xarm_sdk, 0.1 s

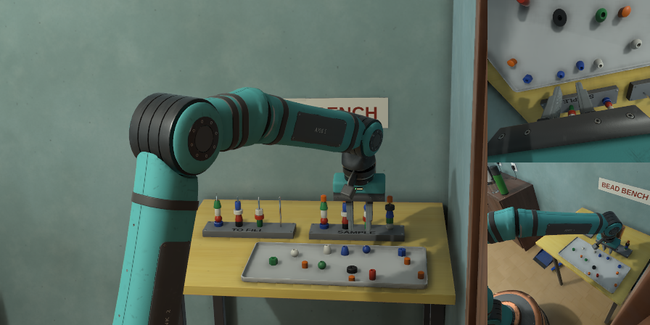R 585 -535 71, 18 -5 -98, 31 95 1, 27. Camera -1025 -99 757, 95 -11 -30, -13 -99 -5
arm.set_servo_cartesian([584.6, -535.0, 71.4, 179.7, 10.9, 162.2])
arm.set_gripper_position(212)

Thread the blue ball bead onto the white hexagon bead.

arm.set_servo_cartesian([573.9, -545.8, 49.5, 180.1, 11.3, 162.3])
